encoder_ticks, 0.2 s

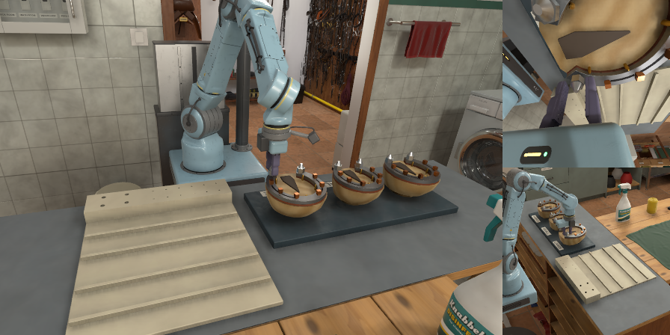R joints -37 20 -30 114 -1 58 76, 478 103 123, 0 1 -100, 100 -3 0, 28. Torso joints 438. Base. Camera 1159 -196 486, -85 30 -44, 31 95 3
1626,2279,1712,3341,2034,2703,2913,28,438,0,0,2048

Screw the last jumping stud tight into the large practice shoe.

1681,2269,1795,3340,1995,2701,2643,28,438,0,0,2048
